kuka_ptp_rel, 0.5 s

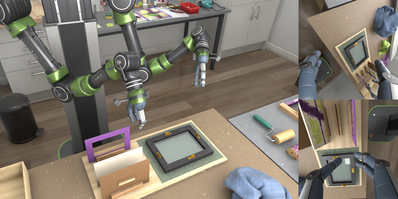R joints -48 25 103 -26 -95 -147, 480 151 172, 2 1 -100, -100 -9 -2, 30, tips 0 -24 145, 12 23 147, -12 23 146. L joints 70 6 124 79 -106 128, 365 490 204, 48 -22 -85, 77 -36 53, 126, tips 0 75 145, 12 -74 147, -12 -74 147. Torso joints 550. Base. Camera 1157 -65 809, -75 29 -60, 35 94 1

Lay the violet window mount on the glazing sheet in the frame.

R: PTP_REL {A1 6.69, A2 -6.33, A3 9.52, A4 4.93, A5 -3.74, A6 -5.84}
R: GRIP(30.1)
L: PTP_REL {A1 0.02, A2 0.05, A3 -0.14, A4 0.00, A5 0.00, A6 -0.05}
